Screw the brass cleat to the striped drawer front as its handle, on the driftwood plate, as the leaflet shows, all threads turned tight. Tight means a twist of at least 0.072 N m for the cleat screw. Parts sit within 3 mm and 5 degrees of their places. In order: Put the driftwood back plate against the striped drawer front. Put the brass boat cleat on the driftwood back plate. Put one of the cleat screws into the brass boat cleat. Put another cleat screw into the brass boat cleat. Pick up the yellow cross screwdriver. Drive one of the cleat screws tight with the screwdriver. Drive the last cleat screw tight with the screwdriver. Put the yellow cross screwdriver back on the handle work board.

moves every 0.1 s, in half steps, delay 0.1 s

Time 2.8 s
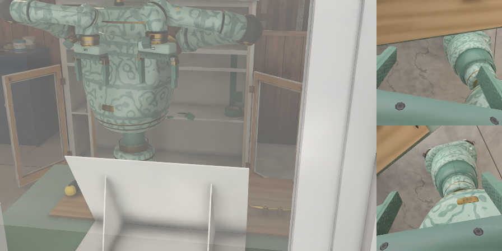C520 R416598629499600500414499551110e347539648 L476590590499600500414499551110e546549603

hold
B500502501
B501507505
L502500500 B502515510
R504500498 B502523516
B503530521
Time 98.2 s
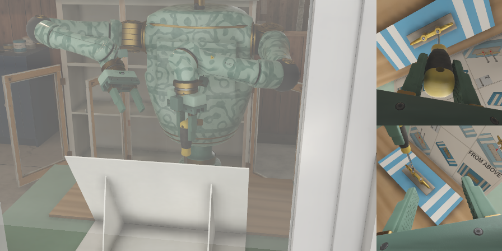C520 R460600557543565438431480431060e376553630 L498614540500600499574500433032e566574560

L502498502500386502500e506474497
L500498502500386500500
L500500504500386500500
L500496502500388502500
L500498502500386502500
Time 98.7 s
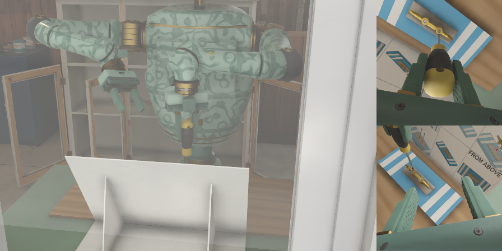C520 R460600557543565438431480431060e376553630 L498614541500600499595500530032e568566560

L500498502500386500500
L498498502500386500500
L498498502500386502500
L500498502500386502500
L500498502500386502500
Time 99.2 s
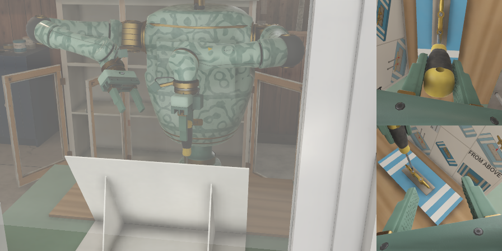C520 R460600557543565438431480431060e376553630 L498614541500600499522501598032e568556560

L500498502500386500500
L500498500500386500500
L500496500500386502500
L500496500500386502500
L500498500500388502500
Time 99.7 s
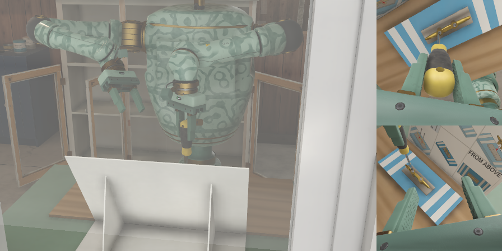C520 R460600557543565438431480431060e376553630 L498614541500600499426500568032e566547561

L498498498500386500500
L500498500500386500500
L500498500500386502500
L502498500500386502500
L502498500500394500500
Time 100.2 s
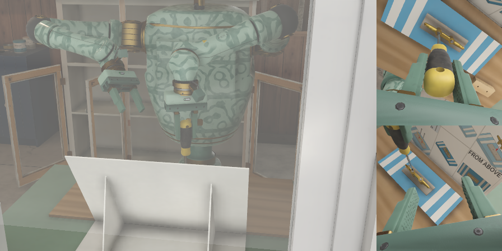C520 R460600557543565438431480431060e376553630 L497614541500600500404499471032e563537564

L502498500500434500500
L500498500500474500500
hold
hold
L502500502
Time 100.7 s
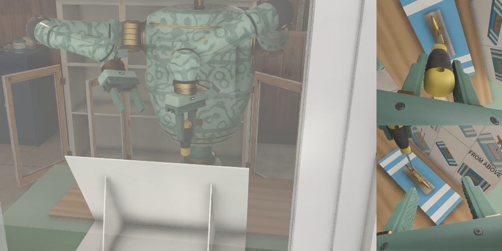C520 R460600557543565438431480431060e376553630 L498614540500600500431500427032e560533566

L502504504500502502500
L502508502
L502510502500506500500
L500508502500528500500
L498504502500556500500
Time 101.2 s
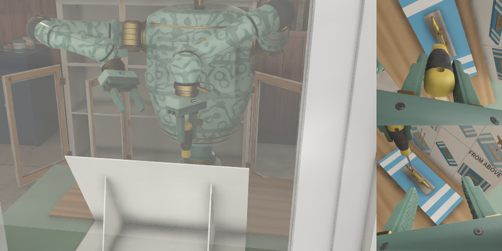C520 R460600557543565438431480431060e376553630 L498616541499600500425499434032e561534565

L500504502500584500500
L500504502500606500500
L500504502502616500500
L502504502502618500500
L502504502502618500500
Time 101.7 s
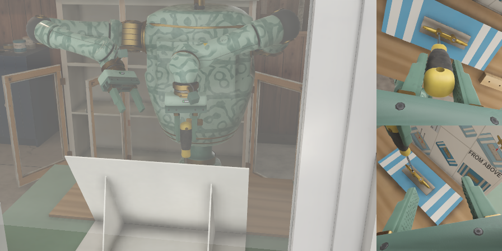C520 R460600557543565438431480431060e376553630 L497616541499600499400500509032e564541563

L502504502500618500500
L502504502500618498500
L502504502500618498500
L504504502500618498500
L504504500500618498500
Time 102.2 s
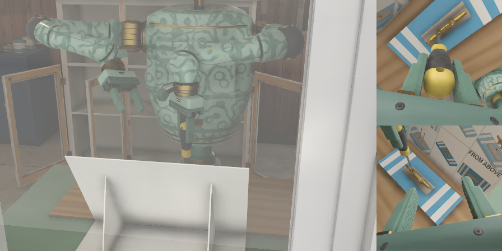C520 R460600557543565438431480431060e376553630 L497616541499600499460500592032e568552560

L504504500500618498500
L504504500500618498500
L504504500498618498500
L504504498498618498500
L504504498498618498500
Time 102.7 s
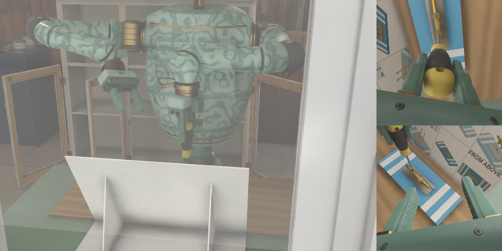C520 R460600557543565438431480431060e376553630 L498616542498600500561501579032e569562559

L502504498498618498500
L502504498498618498500
L502504498498620498500
L502504498498618500500
L502504496498618500500
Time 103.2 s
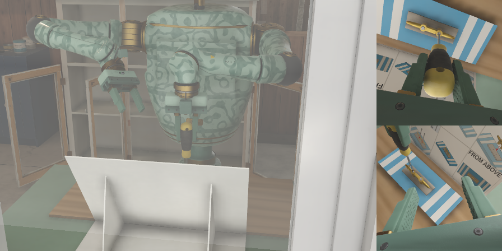C520 R460600557543565438431480431060e376553630 L498616541499600501599501485032e568570560

L502504496498618500500
L500504498498618500500
L500504498498618500500
L500504498498618502500e489546511
L500504498498618502500
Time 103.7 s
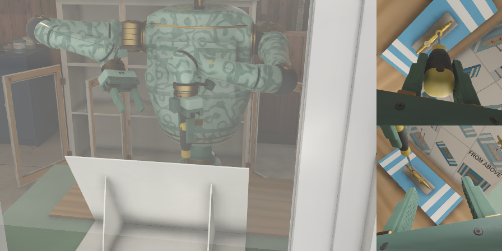C520 R460600557543565438431480431060e376553630 L498616541500600501524501403032e565581562

L498504500498618502500
L498504500498620502500
L498504500500614502500e483544515
L498506500500586502500e480546518
L500504502500552502500
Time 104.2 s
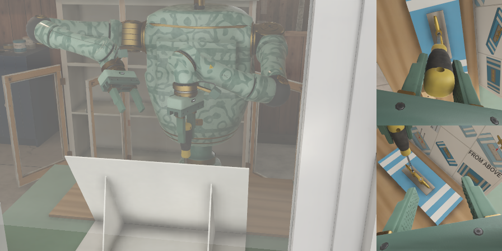C520 R460600557543565438431480431060e376553630 L498616541500600500437500422032e561587564

L500498502500516504500e491522509
L500492500500482504500
L500490500500440502500
L500490500500406502500
L502494502500390502500
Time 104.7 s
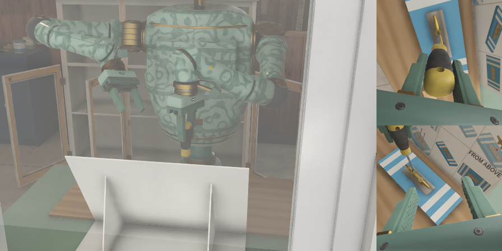C520 R460600557543565438431480431060e376553630 L498615541500600500449499414032e560589565

L502496500500386502500
L502496500500386502500
L502498500500386500500
L502498502500386500500
L502498502500386502500
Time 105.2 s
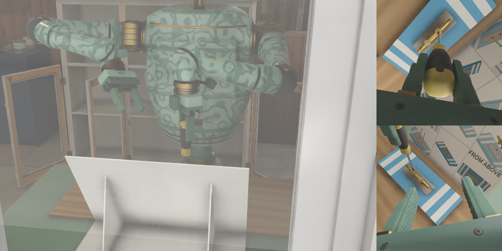C520 R460600557543565438431480431060e376553630 L498615541500600499549500413032e565579561

L502498502500386502500
L502498502500386502500
L500496500500386500500e502474496
L500498502502386500500
L500500502502388502500
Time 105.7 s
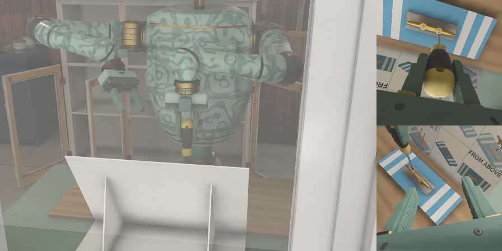C520 R460600557543565438431480431060e376553630 L498614541499600500600501499032e568570560

L502496500500386502500
L502496502500386500500
L500498502500386500500
L498498502500386500500
L498498502500386500500
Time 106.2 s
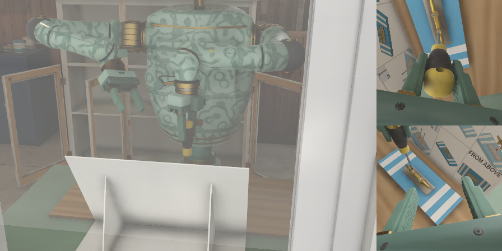C520 R460600557543565438431480431060e376553630 L498615541499600499551501586032e569561559

L500498502500386502500
L500498502500386502500
L500498500502388502500
L500498500502386502500
L500498500500386500500
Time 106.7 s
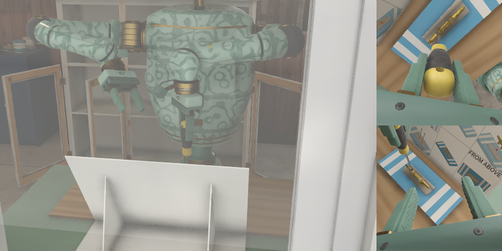C520 R460600557543565438431480431060e376553630 L498615541499600500452500588032e568551560

L500498500500386500500
L500498500500386500500
L500498500500388502500
L500496500500386502500
L502496500500386500500
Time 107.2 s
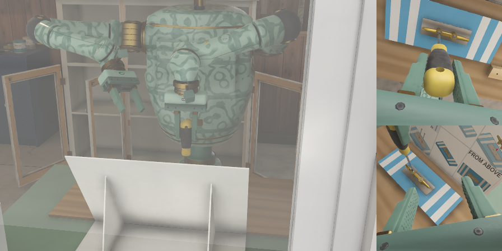C520 R460600557543565438431480431060e376553630 L498615541499600499400499503032e565541562

L502498502500386500500
L500498500500394502500
L500498500500434502500
L502498500500474500500
hold
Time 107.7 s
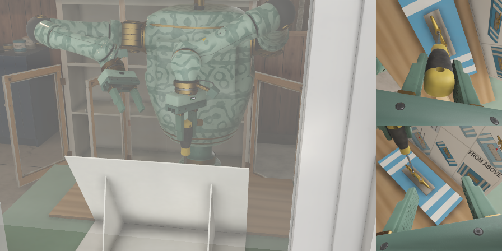C520 R460600557543565438431480431060e376553630 L498614541499600499430499428032e561533566

hold
L500502502
L500506502
L500510502
L500510502502504500500
L500506502500526500500
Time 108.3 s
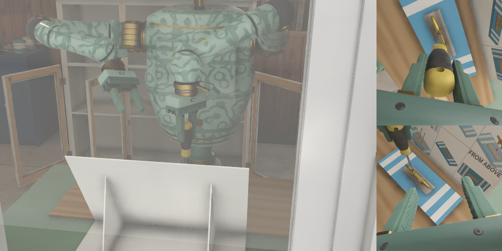C520 R460600557543565438431480431060e376553630 L498616541500600499430499428032e561534565

L500504502500554500500
L500504502502586500500
L500504500502606500500
L500504502502616500500
L500504502502618500500
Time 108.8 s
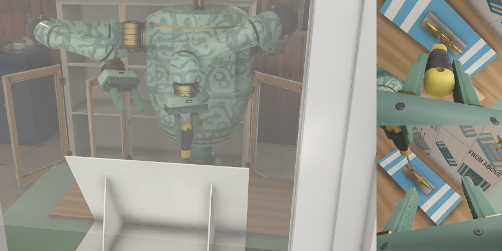C520 R460600557543565438431480431060e376553630 L497616541500600499401500487032e564542563

L502504502502618500500
L502504502502618500500
L502504502502618500500
L502504502502620498500
L502504502502618498500
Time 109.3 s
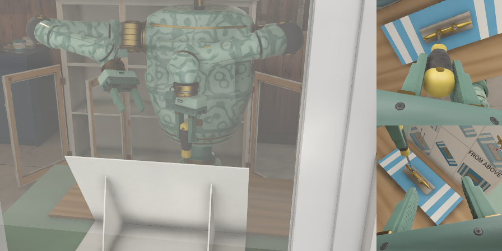C520 R460600557543565438431480431060e376553630 L497616541499600499433500574032e567550560

L504504502502618498500
L504504502500618500500
L504504500500618500500
L502504500500620498500
L502506500500618498500
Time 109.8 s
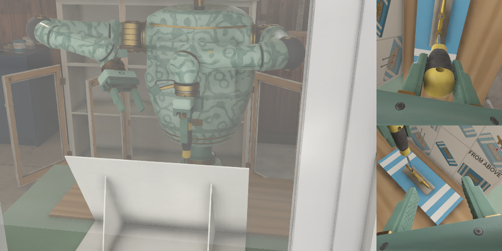C520 R460600557543565438431480431060e376553630 L498616541498600500533501595032e569560559

L502506500500618498500
L504506500500618500500
L502506498498618500500
L502506498498618500500
L500506498498618500500
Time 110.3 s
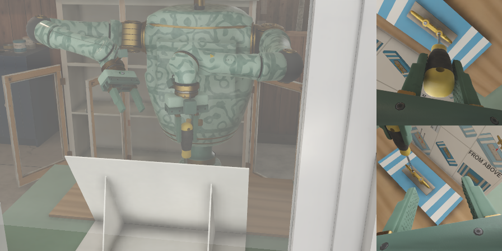C520 R460600557543565438431480431060e376553630 L498616541499600501598501517032e568569560

L500506498498618500500
L500506498500620500500
L500506498500618502500
L500506498500618502500e493548511
L500506500500618502500
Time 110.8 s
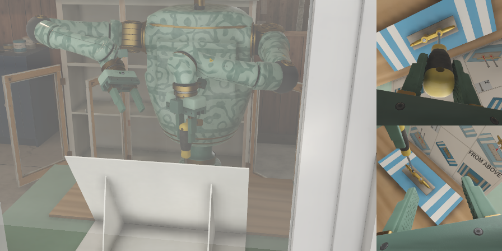C520 R460600557543565438431480431060e376553630 L498616541500600501562500422032e565577561

L500506500500618502500
L500506500500618502500
L500506500500620502500e487548515
L500506500500614502500
L500506502502586502500e485542517
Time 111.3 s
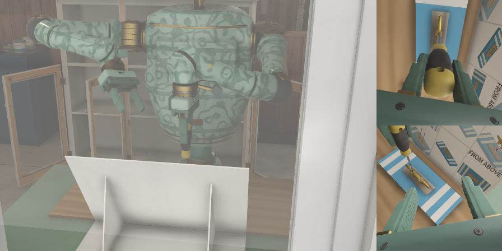C520 R460600557543565438431480431060e376553630 L498616541501600500461500408032e562586563

L500504502502552504500
L500500502500516502500e491520509
L500494502500482502500
L500490500502440502500
L500488500502406502500e521458484
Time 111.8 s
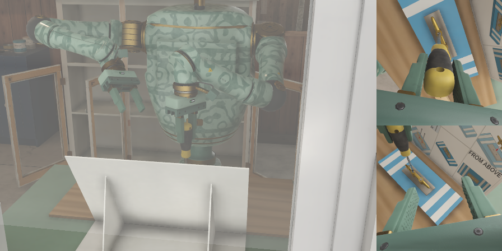C520 R460600557543565438431480431060e376553630 L498616541500600499431500427032e559591565

L500492500500390502500
L502496500498386502500
L502500502500386500500
L502498500500386500500
L500498500500386500500
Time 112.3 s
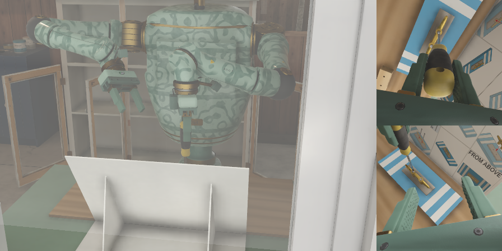C520 R460600557543565438431480431060e376553630 L498615541500600500520500402032e565581562

L502498500500386502500e510472495
L502498502500386502500
L500498502500386500500
L500498502500386500500e504472496
L500498502500386500500
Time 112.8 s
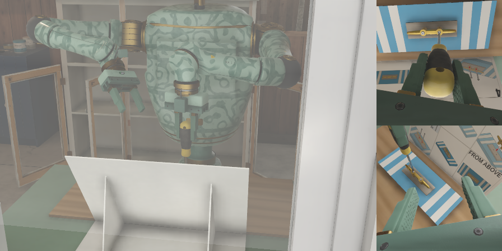C520 R460600557543565438431480431060e376553630 L498615541499600500595501468032e567571560

L502498502500388500500
L502496500500386500500
L500498500500386500500
L500498502500386500500
L500498502500388502500
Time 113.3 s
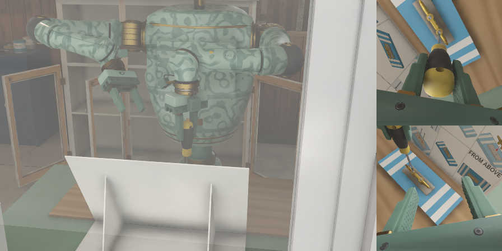C520 R460600557543565438431480431060e376553630 L498615541500600500568500573032e568561560

L500498502500386502500
L500498502500386500500
L500498502500386500500
L500498500500386500500
L500498500502388502500
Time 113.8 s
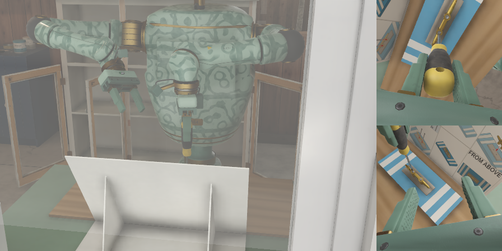C520 R460600557543565438431480431060e376553630 L498615541500600500480500598032e568553560

L500496500500388502500
L502498500500386500500
L502498502500386500500
L500498502500386500500
L500498500500386500500
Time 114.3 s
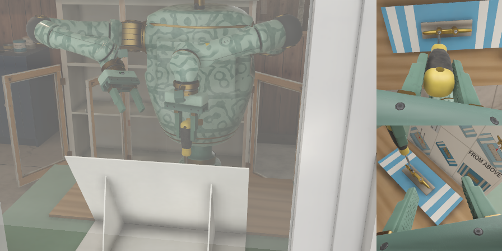C520 R460600557543565438431480431060e376553630 L498615541499600500406499533032e566544562

L500498500500386500500
L500498500500386502500
L502496500500394502500
L502498502500432500500
L502498502500474500500
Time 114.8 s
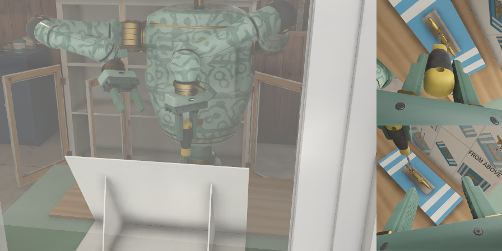C520 R460600557543565438431480431060e376553630 L498615541499600500427499431032e561533566

L500498500
L500498500
hold
L500502500
L500504500
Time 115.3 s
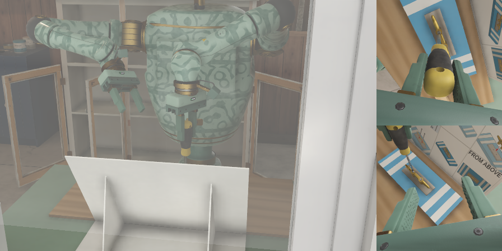C520 R460600557543565438431480431060e376553630 L498615541499600500431499428032e561533566

L502508500
L502510500500504498500
L502510502500526498500
L502510502500556498500
L502510500500586500500
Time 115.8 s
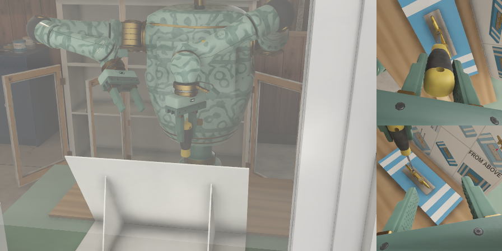C520 R460600557543565438431480431060e376553630 L497616541499600500426499433032e561535565

L502510500502606500500
L502510500500616498500
L500508502500618500500
L500504502502618500500
L502504500502618500500
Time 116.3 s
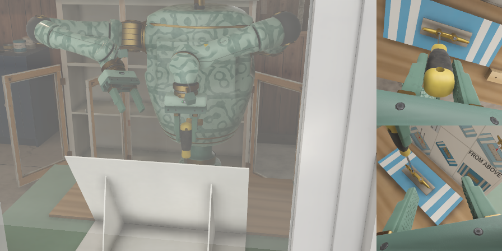C520 R460600557543565438431480431060e376553630 L498616541500600499402500519032e565544562

L502504500502618500500
L502504502502618498500
L502504502500618498500
L502504500500618498500
L504504500500618498500
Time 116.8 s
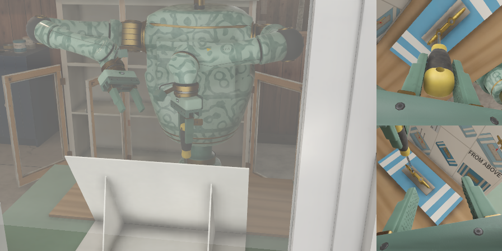C520 R460600557543565438431480431060e376553630 L497616541499600500470500595032e568554560

L504504500500616498500
L504506500500616498500
L502506498500618498500
L502506498500618498500
L502506498498618500500
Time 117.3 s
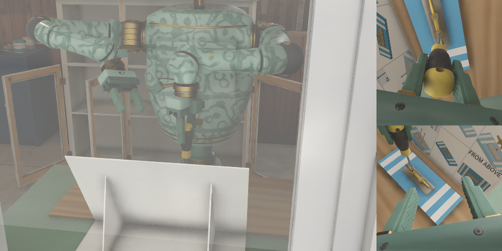C520 R460600557543565438431480431060e376553630 L497616541499600501569500573032e568564560

L504506498498618500500
L502506498498618500500
L502506498498618500500
L502506498498618500500
L502506498498618500500
